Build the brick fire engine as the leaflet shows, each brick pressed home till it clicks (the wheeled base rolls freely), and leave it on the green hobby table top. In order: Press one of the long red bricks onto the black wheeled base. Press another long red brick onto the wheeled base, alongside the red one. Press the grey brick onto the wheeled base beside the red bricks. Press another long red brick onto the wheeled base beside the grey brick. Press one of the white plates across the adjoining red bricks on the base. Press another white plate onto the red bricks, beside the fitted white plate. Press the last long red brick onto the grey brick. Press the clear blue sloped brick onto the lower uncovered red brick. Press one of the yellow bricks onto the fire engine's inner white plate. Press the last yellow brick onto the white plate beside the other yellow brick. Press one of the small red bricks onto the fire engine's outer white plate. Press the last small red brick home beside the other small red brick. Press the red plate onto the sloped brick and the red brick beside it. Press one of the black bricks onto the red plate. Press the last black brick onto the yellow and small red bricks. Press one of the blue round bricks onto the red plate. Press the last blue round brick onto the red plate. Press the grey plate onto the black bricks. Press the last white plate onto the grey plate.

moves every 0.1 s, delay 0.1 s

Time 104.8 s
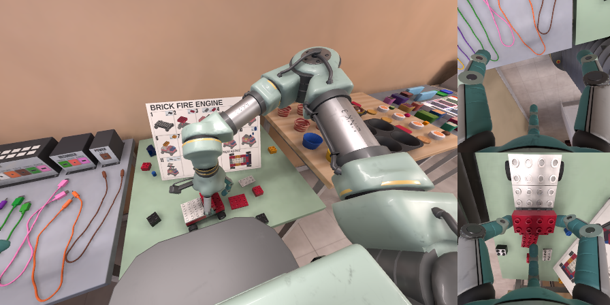C545 R488611312503600501507498600067t500457645i538523646m467519645e546529340 L385573257500600500584500554142t500582647i571459647m429459647e359544200 E482545

R501504499
R501503499
R500502499
R500502499
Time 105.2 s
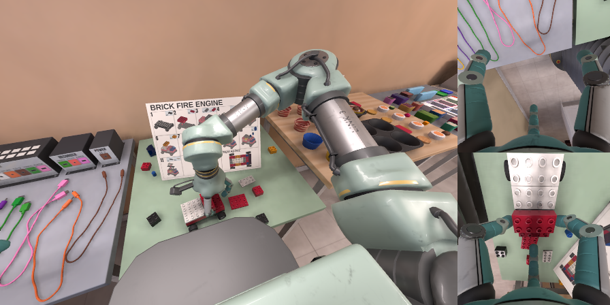C545 R488612312503600501507498600067t500457645i538523646m467519645e546530340 L385573257500600500584500554142t500582647i571459647m429459647e359544200 E482545

hold
hold
hold
hold
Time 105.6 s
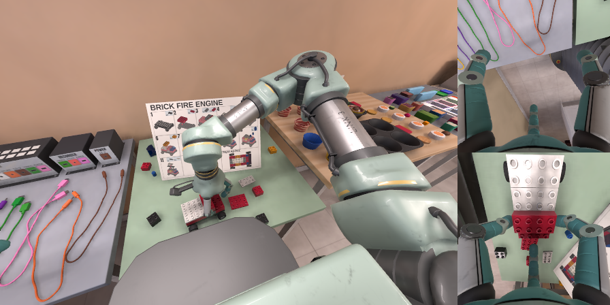C545 R488613312503600501508498600067t500457645i538523646m467519645e545530340 L385573257500600500584500554142t500582647i571459647m429459647e359544200 E482545

hold
Rt500502500i498497500
Rt500499500i499500500
Rt500498502i501501501m499501502
Rt500497501i503501501m497502502
Rt500496501i504501501m496502502
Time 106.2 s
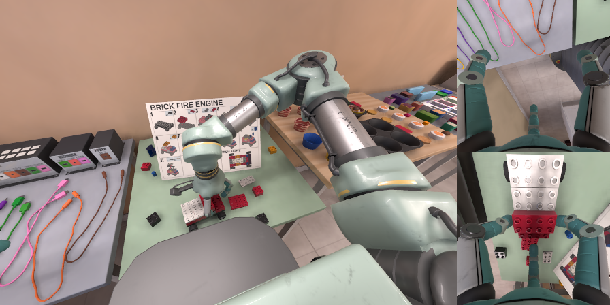C545 R488613312503600501507498600070t500455646i539524646m466519646e545530340 L385573257500600500584500554142t500582647i571459647m429459647e359544200 E482545

Ri503501500
Rm496502500
Ri501500500m496503500
R501496499i500499500m496503500
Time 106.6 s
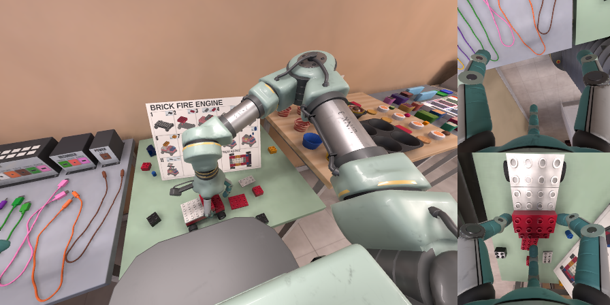C545 R488613312503600501507498600078t500452647i542525647m461522647e545530340 L385573257500600500584500554142t500582647i571459647m429459647e359544200 E482545

R501490499
R501484499
R501481500
R502484499t500508495i493496496m507495493
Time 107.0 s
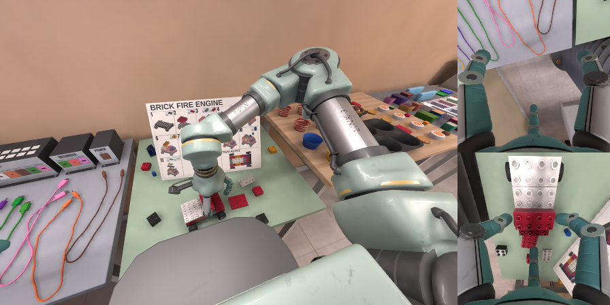C545 R488609312503600501507498600080t500452647i542524647m459524647e546527340 L385573257500600500584500554142t500582647i571459647m429459647e359544200 E482545

R501490500t500512490i490494491m510494489
R501496499t500512490i489494489m511493487
R500500499t500513491i489494490m510494492
R499501499500500501500i490494494m510494496
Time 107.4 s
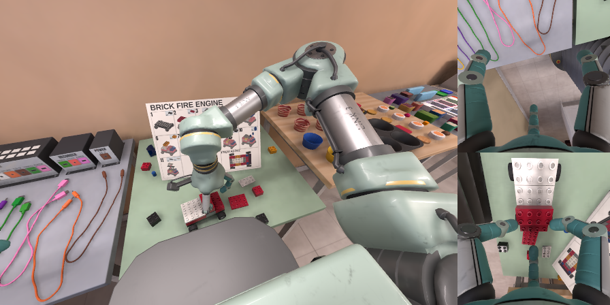C545 R488607312503600501507498600049t500467635i529517635m472516634e546526339 L385573257500600500584500554142t500582647i571459647m429459647e359544200 E482545

R499501498i491495497m509495499
R499501498t500502499i490494499m511494499
R499501498t500503500i489494500m511494500
R498501498t500505500i490494500m505498500
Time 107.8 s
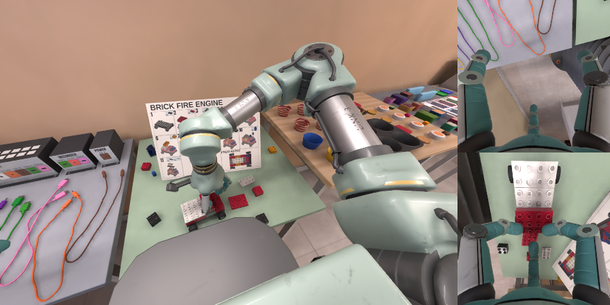C545 R487608311502600501507498600027t500473633i517510633m485509633e546527339 L385573257500600500584500554142t500582647i571459647m429459647e359544200 E482545

R498501498499500500500t500510500i495497500m505497500
R499501498t500512500i497498500
R499501498499500501500t500500499i497498499m503498499
R499501499t500503497i491495495m509495495
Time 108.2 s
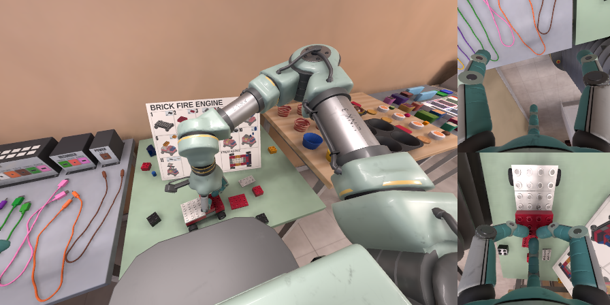C545 R486608311502600500508499600012t500484633i511506633m489506633e545527340 L385573257500600500584500554142t500582647i571459647m429459647e359544200 E482545

R499501499t500501499i499499499m501499499
R499501499t500507497i495497496m505497496
R499501498t500502502i503502502m497502502
R498501498t500500501i500501500m501500500
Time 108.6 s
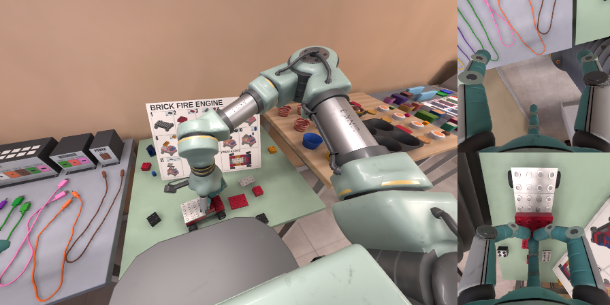C545 R485609311501600500508500600004t500487631i507503630m492504630e545528340 L385573257500600500584500554142t500582647i571459647m429459647e359544200 E482545

R498501498t500503499i496498497m505498497
R499501498500500501500t500502501i502502502m498501502
R499501498t500501501i503502502m497502502
R499501498
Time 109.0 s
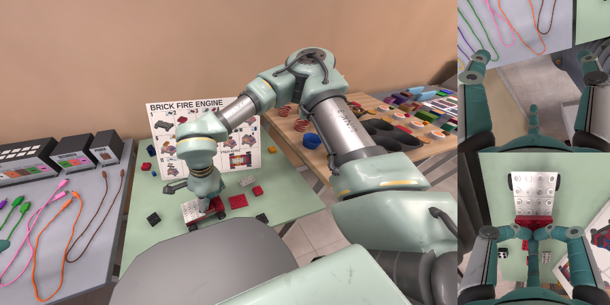C545 R484610310501600500508500600005t500488632i509505632m491505632e544529340 L385573257500600500584500554142t500582647i571459647m429459647e359544200 E482545

R499501499
R499501499
hold
R500501499
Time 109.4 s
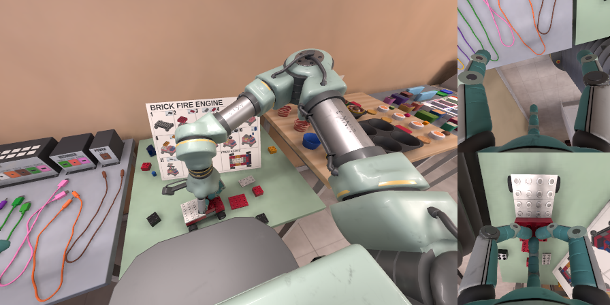C545 R484610310500600500508500600008t500488632i510506632m490506632e543529340 L385573257500600500584500554142t500582647i571459647m429459647e359544200 E482545

R501502499
R501505499
R501509499
R501512499
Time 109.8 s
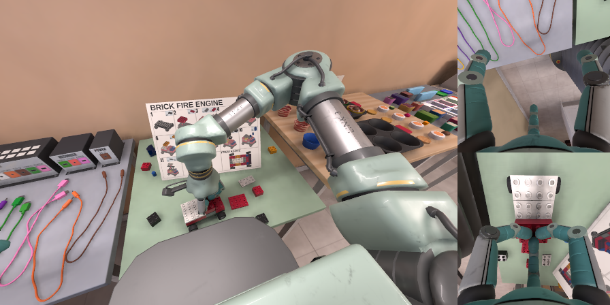C545 R483612310500600500508500600007t500489632i510506632m490506632e542530340 L385573257500600500584500554142t500582647i571459647m429459647e359544200 E482545

R502516499
R502518500499500500500t500499502i501500502m498501502
R502518500t500499501i500500501m500500501
R503517500t500500501i498499500m502499500
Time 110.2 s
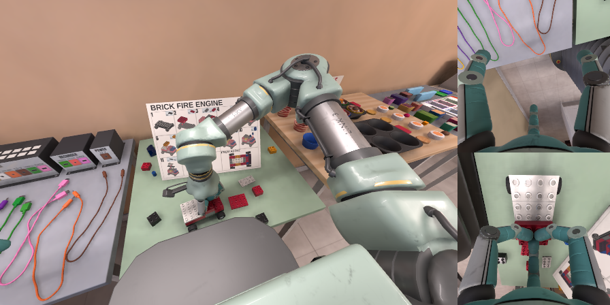C545 R483613311499600500508500600003t500491628i508505629m492504629e542532341 L385573258500600500584500554142t500582647i571459647m429459647e359544201 E482545

Rt500502501i496498499m505498499
Rt500504501i493496498m507496498
Rt500505500i492496497m509495497
Ri492495496m509495496
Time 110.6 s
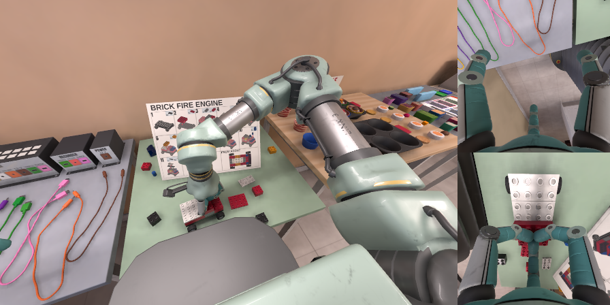C545 R483614311499600500507500600002t500491627i507504627m492504628e543532341 L385573258500600500584500554142t500582647i571459647m429459647e359544201 E482545

hold
R503511500i494496498m508496498
R503504500t500503501i494497498m507497498
R503500500i495497499
